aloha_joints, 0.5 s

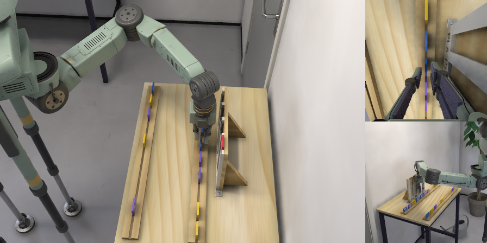R joints -29 104 91 103 77 86 -141, 684 -200 80, 0 0 -100, 92 -38 0, 20. Torso joints 618. Base. Camera 368 -939 1156, 20 59 -78, 95 -32 0
[-0.499, 1.808, 1.583, 1.795, 1.341, 1.503, -2.465, 0.17, 0.618, 0.000, 0.000, 0.000]

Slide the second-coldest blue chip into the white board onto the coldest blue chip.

[-0.497, 1.788, 1.612, 1.804, 1.368, 1.478, -2.471, 0.17, 0.618, 0.000, 0.000, 0.000]
